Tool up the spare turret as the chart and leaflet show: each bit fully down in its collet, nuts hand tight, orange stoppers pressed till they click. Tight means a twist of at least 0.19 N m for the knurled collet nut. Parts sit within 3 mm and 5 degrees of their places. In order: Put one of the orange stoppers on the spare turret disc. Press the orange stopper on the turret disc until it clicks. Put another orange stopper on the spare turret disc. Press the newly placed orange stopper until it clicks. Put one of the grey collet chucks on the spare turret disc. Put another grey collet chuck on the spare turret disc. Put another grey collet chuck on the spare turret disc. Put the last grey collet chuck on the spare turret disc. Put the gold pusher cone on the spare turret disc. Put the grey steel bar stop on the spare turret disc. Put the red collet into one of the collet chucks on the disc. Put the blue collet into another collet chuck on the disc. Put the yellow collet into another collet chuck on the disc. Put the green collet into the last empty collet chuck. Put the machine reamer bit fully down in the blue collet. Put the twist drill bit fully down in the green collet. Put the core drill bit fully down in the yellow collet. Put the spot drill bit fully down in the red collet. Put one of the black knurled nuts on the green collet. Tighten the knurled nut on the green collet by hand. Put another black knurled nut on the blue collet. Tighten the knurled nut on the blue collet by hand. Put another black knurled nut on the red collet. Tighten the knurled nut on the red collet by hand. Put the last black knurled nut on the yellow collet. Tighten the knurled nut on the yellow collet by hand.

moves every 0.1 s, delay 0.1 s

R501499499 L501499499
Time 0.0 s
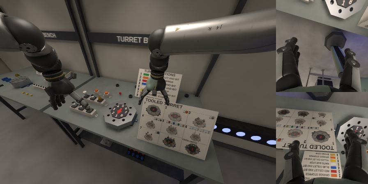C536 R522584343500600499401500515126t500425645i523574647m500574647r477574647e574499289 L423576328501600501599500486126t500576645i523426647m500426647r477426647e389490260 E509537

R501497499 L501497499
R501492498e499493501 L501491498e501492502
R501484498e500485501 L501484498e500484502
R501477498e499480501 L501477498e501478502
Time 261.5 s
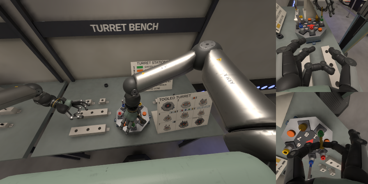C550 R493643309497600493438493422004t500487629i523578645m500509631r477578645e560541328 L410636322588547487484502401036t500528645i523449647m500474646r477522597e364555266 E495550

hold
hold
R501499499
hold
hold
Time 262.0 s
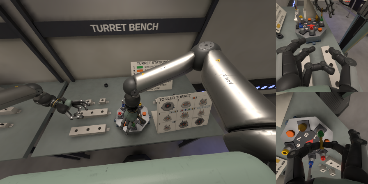C550 R493644309497600493438493422004t500487629i523578645m500509631r477578645e560542328 L410636322588547487484502401036t500528645i523449647m500474646r477522597e364555266 E495550

hold
R502501499t500511493m500480486
R502502498t500502499m500496498
R502501498500501500500t500499500m500500501
Rm500501500
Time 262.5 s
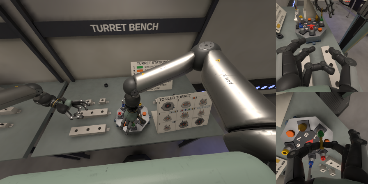C550 R493644309497600493438493422004t500487629i523578645m500509631r477578645e560542328 L410636322588547487484502401036t500528645i523449647m500474646r477522597e364555266 E495550

Rt500499500
Rt500499500m500501499
Rt500495500m500503500
Rt500491501i500511494m500509500r500511494
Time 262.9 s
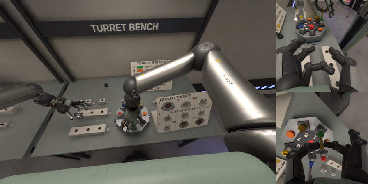C550 R493644309497600493437493422008t500485629i523578645m500511631r477578645e560542328 L410636322588547487484502401036t500528645i523449647m500474646r477522597e364555266 E495550

Rt500493500i500517490m500507500r500516491
Rt500498500i500518488r500516490
Ri500513491m500501500r500514490
R501498499i500509493
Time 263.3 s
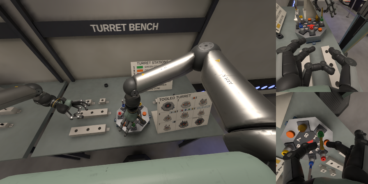C550 R493644309497600493437493422022t500479629i523592637m500518631r477592637e560542328 L410636322588547487484502401036t500528645i523449647m500474646r477522597e364555266 E495550

R501485499t500497500m500503500r500506495
R501468499i500503497m500504500r500504497
R503454501501501500500
R507448503500502500500e511455490
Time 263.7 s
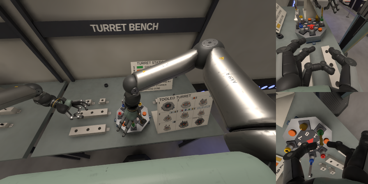C550 R493638309497600493437493422025t500478629i523601630m500520631r477601630e562538327 L410636322588546487484502401036t500528645i523449647m500474646r477522597e364555266 E495550

R515449508500503500500e519453487
R522455514500503500500e528466487
R531463522500503500500e534478487
R538474528500502500500e536481485
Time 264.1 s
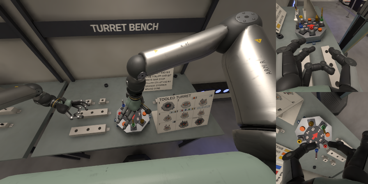C550 R498617313496600494434493425028t500477629i523602629m500522631r477603629e571521323 L410636322588546487484502401036t500528645i523449647m500474646r477522597e365555266 E495550

R542484531500502500500e535481483
R543492531500503499500e532489485
R545496532501503499500e531498488
R544499532501503500500e530503489
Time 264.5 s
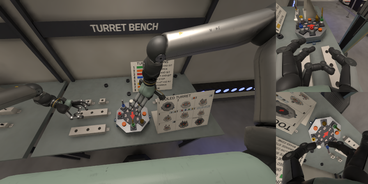C550 R517609328496600494431493428028t500477629i523602629m500522631r477603629e590514315 L410636322588547487484502401036t500528645i523449647m500474646r477522597e364555266 E495550

R545500533
R545500532500502499500
R545499533501503499500
R544499532501503499500
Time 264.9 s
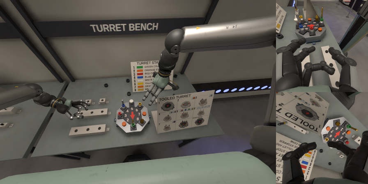C550 R534609341496600494429493430028t500477629i523602629m500522631r477603629e599515311 L410636322588547487484502401036t500528645i523449647m500474646r477522597e364555266 E495550

R545499532501503500500e511502494
R544499531501503500500
R544500531
R544502531501502499500
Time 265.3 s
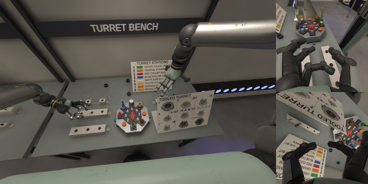C550 R552609356495600495426493433028t500477629i523602629m500522631r477603629e606517308 L410636322588547487484502401036t500528645i523449647m500474646r477522597e364555266 E495550

R544507532501503499500
R542514531501503499500
R537525527501503499500
R529535521501503500500
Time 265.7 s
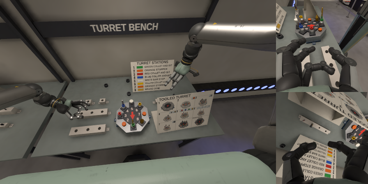C550 R571613370496600495424494436028t500477629i523602629m500522631r477603629e606520309 L410636322588547487484502401036t500528645i523449647m500474646r477522597e364555266 E495550

R521544514501502500500
R514550509502502499500e497534512
R507553504502503499500e498536510
R502553500501503500500e496536509
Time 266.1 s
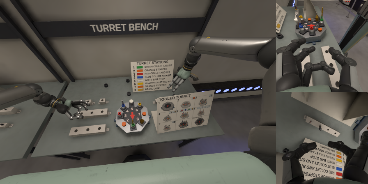C550 R581634378496600496421495439028t500477629i523602629m500522631r477603629e605535314 L410636322588547487484502401036t500528645i523449647m500474646r477522597e364555266 E495550

R500548498501502500500e494532508
R499539499501502500500e495526507
R500522499
R500509498
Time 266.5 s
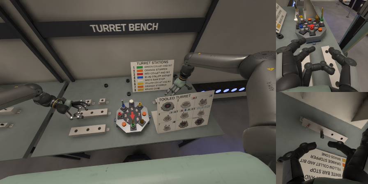C550 R581652378496600497419495441028t500477629i523602629m500522631r477603629e604545316 L410636322588547487484502401036t500528645i523449647m500474646r477522597e364555266 E495550

hold
hold
hold
hold
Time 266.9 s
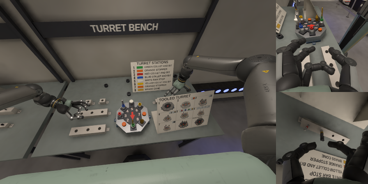C550 R581654378496600497419495442028t500477629i523602629m500522631r477603629e604547317 L410637322588547487484502401036t500528645i523449647m500474646r477522597e364555266 E495550

R499506499t500502500m500499499
R498513499500499500500m500498500
R498518499m500498500
R500519499
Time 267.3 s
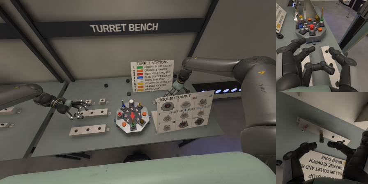C550 R580658378496600497420495441025t500478628i523602629m500521631r477603629e603549317 L410637322588547487484502401036t500528645i523449647m500474646r477522597e364555266 E495550

R501517499500499501500
R501513499
R500507498
hold
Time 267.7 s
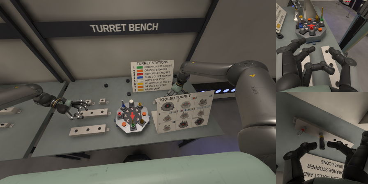C550 R580665378495600497420494440024t500479628i523602629m500520631r477603629e601554318 L410637321588547487484502401036t500528645i523449647m500474646r477522597e364555266 E495550

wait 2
R501499499m500498500
Rt500504500m500495500
Rm500495500
Rt500504500m500495500
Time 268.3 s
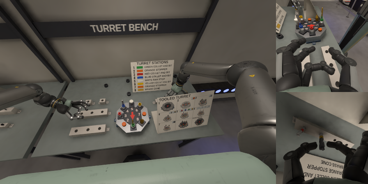C550 R580665378495600497420494440021t500479629i523602629m500518631r477603629e601554318 L410637322588547487484502401036t500528645i523449647m500474646r477522597e364555266 E495550

Rt500503500m500495500
Rt500503500m500495500
Rt500503500m500495500
Rt500499499m500499499
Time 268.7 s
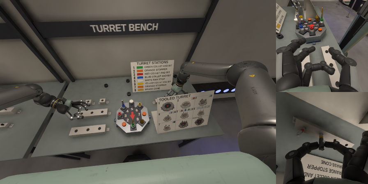C550 R580665378495600497420494440011t500483629i523602629m500512631r477603629e601554318 L410637322588547487484502401036t500528645i523449647m500474646r477522597e364555266 E495550

Rt500506496i500498502m500488493r500497502
Rt500514491i500496504m500478484r500495505
Rt500519487i500494505m500473477r500494505
Rt500518488i500494505m500474479r500494505
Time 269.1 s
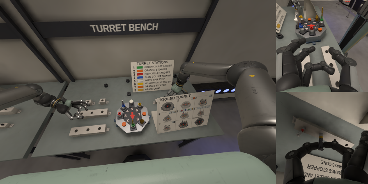C550 R580665378495600497420494440008t500484628i523600631m500510630r477599632e601554318 L410637321588547487484502401036t500528645i523449647m500474646r477522597e364555266 E495550

Rt500519488i500494505m500472478r500494505
Ri500493505r500493505
Ri500493505r500493505
R501497499i500493504m500471477
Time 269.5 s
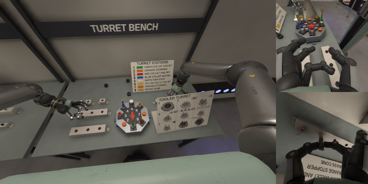C550 R580665378495600497420494440008t500485628i523592638m500511630r477591638e601554318 L410637322588547487484502401036t500528645i523449647m500474646r477522597e364555266 E495550

R501488499i500493504r500495503
R500477499
R500463499i500494503
R497454499i500495503r500498501
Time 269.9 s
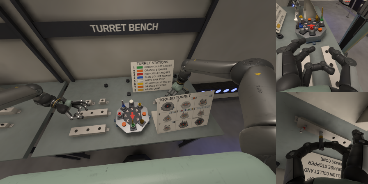C550 R580659378495600497420494440008t500485628i523585642m500511631r477586642e602551317 L410637321588547487484502401036t500528645i523449647m500474646r477522597e364555266 E495550

R481458500
R463467501i500497501m500471476r500498501
R452476502e473488513
R448483503r500498501e469491514
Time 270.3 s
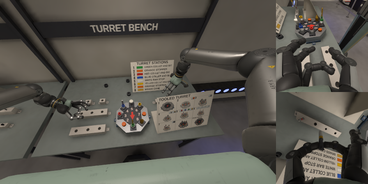C550 R569642379495600497420494440008t500485628i523579645m500511631r477584643e601542317 L410636322588547487484502401036t500528645i523449647m500474646r477522597e364555266 E495550

R447486501i500499500r500498501e467495514
R448487497e469496512
R449487492
R450487486r500498501
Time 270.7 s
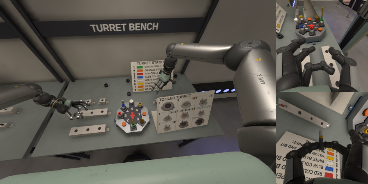C550 R543636378496600497420495440008t500485628i523578645m500511631r477582644e587537323 L410636321588547487484502401036t500528645i523449647m500474646r477522597e364555266 E495550

R452488480
R453488475
R458488469
R460488466e483488502
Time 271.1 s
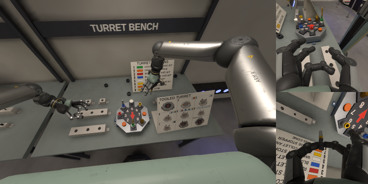C550 R523631368496600497420495440008t500485628i523578645m500511631r477581644e580536325 L410636321588546487484502401036t500528645i523449647m500474646r477522597e364555266 E495550

R462491464e481484501
R463496463e480491502
R472506471500501500500
R481514481
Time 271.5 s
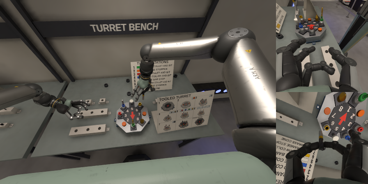C550 R507629354496600498420496441008t500485628i523578645m500511631r477581644e573532326 L410636322588546487484502401036t500528645i523449647m500474646r477522597e364555266 E495550

R492511490
hold
hold
hold
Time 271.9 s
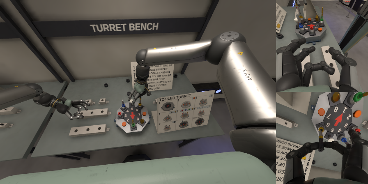C550 R505633351496600497419495441008t500485628i523578645m500511631r477581644e571534326 L410636322588547487484502401036t500528645i523449647m500474646r477522597e364555266 E495550

R501499498
hold
hold
R501500499
hold
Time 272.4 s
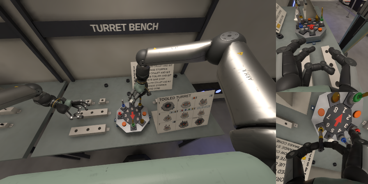C550 R505633351496600497420495441008t500485628i523578645m500511631r477581644e572534326 L410636322588546487484502401036t500528645i523449647m500474646r477522597e364555266 E495550

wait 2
R501499499
R500501499
R500503499499500500500
R500504499
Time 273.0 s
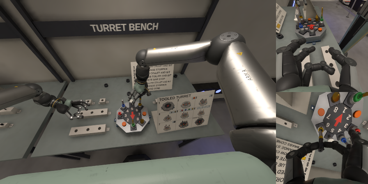C550 R505633351496600497420495441008t500485628i523578645m500511631r477581644e571534326 L410636322588547487484502401036t500528645i523449647m500474646r477522597e364555266 E495550

R501504499499500501500
R501504499
R501504499
R501504498
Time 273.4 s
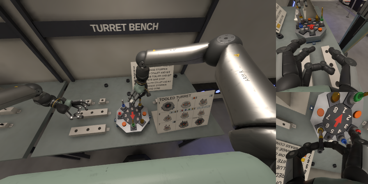C550 R504635351496600496420494441008t500485628i523578645m500511631r477581644e571536326 L410636322588547487484502401036t500528645i523449647m500474646r477522597e364555266 E495550

R501504498
R501504499
R501505499
R501505499
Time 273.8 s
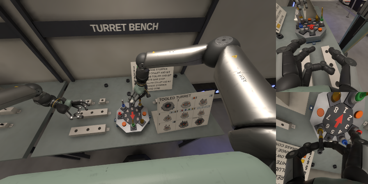C550 R504638351496600496420494441008t500485628i523578645m500511631r477581644e571537327 L410636322588547487484502401036t500528645i523449647m500474646r477522597e364555266 E495550

R501504499
R501504499
R501504499
R501504499
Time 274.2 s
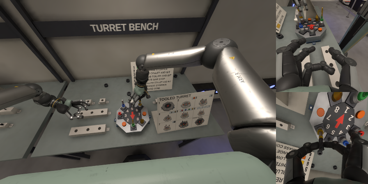C550 R504641351496600496420494441008t500485628i523578645m500511631r477581644e570539327 L410636322588547487484502401036t500528645i523449647m500474646r477522597e364555266 E495550

R501504499
R501504499
R501505499
R501505499
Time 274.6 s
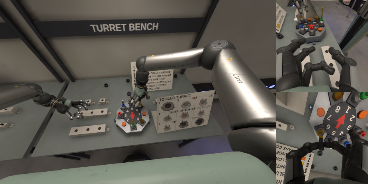C550 R504642351496600496420494441008t500485628i523578645m500511631r477581644e570540327 L410636322588547487484502401036t500528645i523449647m500474646r477522597e364555266 E495550

R501504499
R501504499
R502505498
R502505498
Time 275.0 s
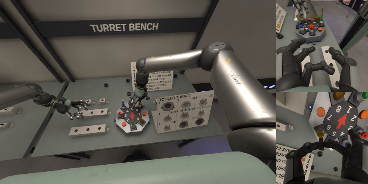C550 R504645351495600496420494441008t500485628i523578645m500511631r477581644e569542327 L410636322588547487484502401036t500528645i523449647m500474646r477522597e364555266 E495550

R501504499
R501504499
R501503499
hold
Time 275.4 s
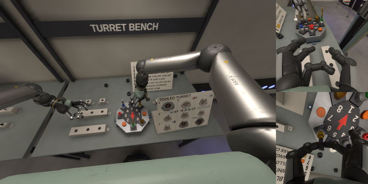C550 R504647351495600496420494441008t500485628i523578645m500511631r477581644e569543328 L410636322588547487484502401036t500528645i523449647m500474646r477522597e364555266 E495550

hold
hold
R501499500
hold
